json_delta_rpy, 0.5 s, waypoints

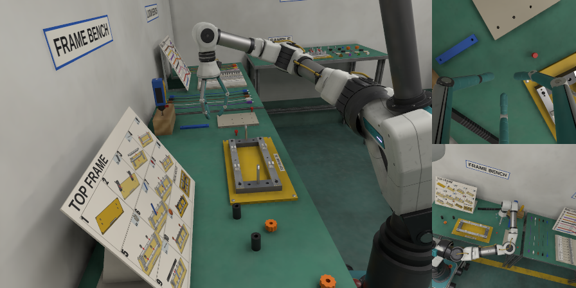R 582 -408 92, 0 0 -100, -60 80 1, 42, tips 0 -27 200, 24 14 200, -24 14 200. Base. Camera 447 650 510, 11 -88 -46, -99 -8 -7

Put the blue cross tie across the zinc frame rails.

{"arm": {"position": {"x": 89.5, "y": -88.7, "z": -55.6}, "rotation": {"roll": -0.3, "pitch": -0.4, "yaw": -29.1}, "index": {"index_x": 0.0, "index_y": 0.2, "index_z": 0.2}, "middle": {"middle_x": -0.1, "middle_y": 0.0, "middle_z": -0.1}}, "base": {"forward": -0.1, "left": 0.1, "turn_left": 0.0}}
